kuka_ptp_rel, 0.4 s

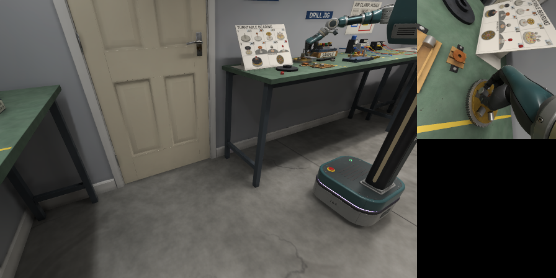R joints 87 41 -95 86 92 -43 -29, 642 -78 916, 24 -9 -97, 37 93 0, 6, tips 15 31 124, 15 60 125, 7 45 63, -10 43 56, -22 42 51. Torso joints 666. Base. Camera -437 1315 1100, 78 -38 -50, -45 -89 -2

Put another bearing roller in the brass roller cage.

PTP_REL {A1 -1.46, A2 -1.75, A3 0.58, A4 -5.70, A5 7.40, A6 -0.77, A7 -12.46}
GRIP(0.0)
SET_torso({t1 -2.9})
